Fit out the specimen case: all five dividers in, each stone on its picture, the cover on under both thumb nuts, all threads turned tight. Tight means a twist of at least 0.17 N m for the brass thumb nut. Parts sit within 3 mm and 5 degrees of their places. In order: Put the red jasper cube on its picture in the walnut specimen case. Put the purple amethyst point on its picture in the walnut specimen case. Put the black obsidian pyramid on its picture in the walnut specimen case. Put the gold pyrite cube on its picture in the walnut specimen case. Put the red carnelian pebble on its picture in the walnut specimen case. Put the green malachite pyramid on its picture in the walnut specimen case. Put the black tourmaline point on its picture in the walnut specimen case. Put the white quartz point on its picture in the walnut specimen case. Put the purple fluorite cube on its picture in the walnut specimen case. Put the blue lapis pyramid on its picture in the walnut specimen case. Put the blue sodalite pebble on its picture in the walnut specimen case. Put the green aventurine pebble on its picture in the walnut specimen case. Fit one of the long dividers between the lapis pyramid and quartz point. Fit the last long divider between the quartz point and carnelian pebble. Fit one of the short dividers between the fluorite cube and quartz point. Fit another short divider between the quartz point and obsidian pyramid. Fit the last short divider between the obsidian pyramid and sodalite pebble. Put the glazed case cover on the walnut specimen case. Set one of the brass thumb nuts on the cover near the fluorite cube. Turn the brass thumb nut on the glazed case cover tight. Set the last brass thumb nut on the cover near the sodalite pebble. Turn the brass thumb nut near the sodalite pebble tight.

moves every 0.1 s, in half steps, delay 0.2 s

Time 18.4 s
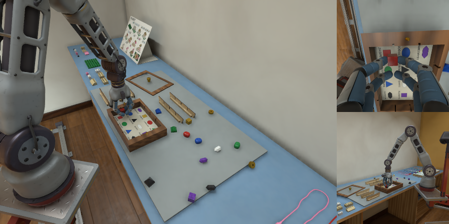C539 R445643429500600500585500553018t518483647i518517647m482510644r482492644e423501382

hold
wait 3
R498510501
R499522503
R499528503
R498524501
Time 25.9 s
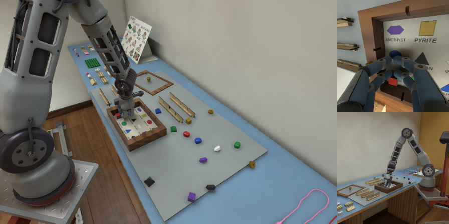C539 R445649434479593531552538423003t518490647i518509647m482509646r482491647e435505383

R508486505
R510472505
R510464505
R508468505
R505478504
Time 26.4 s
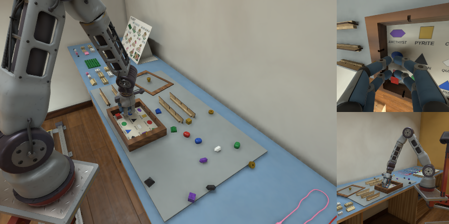C539 R447644436479593531552538423003t518490647i518509647m482509646r482490647e433503379

hold
R500496500
hold
hold
R511498491t500499500i500501500m500501500r500499500
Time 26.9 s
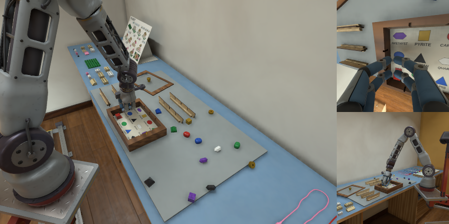C539 R447641436479593531552538423003t518490647i518509647m482509646r482490647e432502378

R525494480501502497500t500495500i500505500m500505500r500495500
R547490461497504495500t500492500i500508500m500508500r500492500
R560488446491506494500t500490500i500511500m500511500r500489500
R575488434487508494500t500489500i500512500m500512500r500488500
R580490431483508492500t500489500i500512500m500512500r500488500
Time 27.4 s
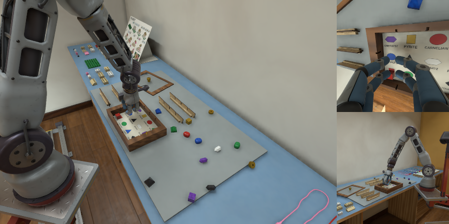C539 R457639428483594529551534421017t518483647i518516647m482516646r482484647e434500372

R583494429480510491500t500490500i500511500m500511500r500489500
R583496429478512490500
R585500428476512489500
R583502429475510487500
R583500429476510489500
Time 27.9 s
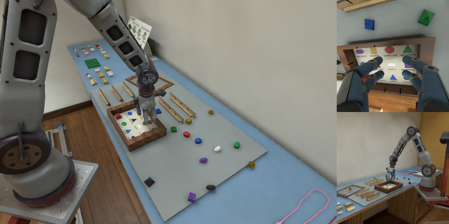C539 R479638409493599514545516412044t518470647i518530647m482530647r482470647e440500365

R583500429480512491500
R585500428487512494500
R585502428493512497500
R585502428498512497500
R585504428499512498500
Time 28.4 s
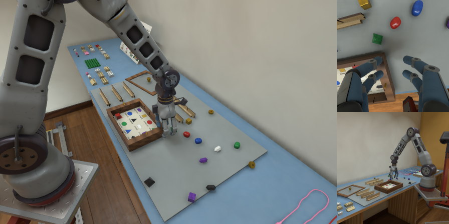C539 R502638389499600501536501407045t518469647i518531647m482531647r482469647e449503360

R585510428499510498500
R583514429500510500500
R576520433500508500500
R567528441499506498500
R547528459
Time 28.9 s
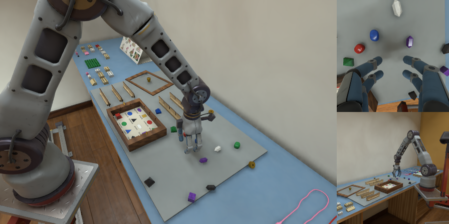C539 R525640370499600501526501404045t518469647i518531647m482531647r482469647e463509352

R527522476
R512512490
R503504498
hold
hold
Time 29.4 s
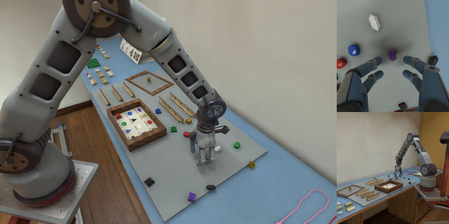C539 R532645364500600500525500403045t518469647i518531647m482531647r482469647e469514349

hold
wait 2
R500514500499500503500t500504500i500496500m500497500r500504500
R500526500499498506500t500508500i500493500m500493500r500507500
R501534502t500511500i500490500m500490500r500511500
R498532501499498503500t500511500i500489500m500489500r500512500
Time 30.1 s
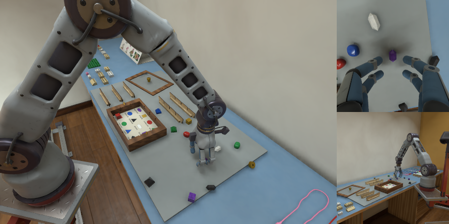C539 R532649364498600500526500403035t518475647i518526647m482527647r482473647e471515350

R500524500t500506500i500489500m500489500r500511500
R500514500t500506500i500494500m500495500r500506500
R500506500i500496500m500495500r500504500
Rt500505498i500495498m500497498r500504498
Rt500504498r500504498
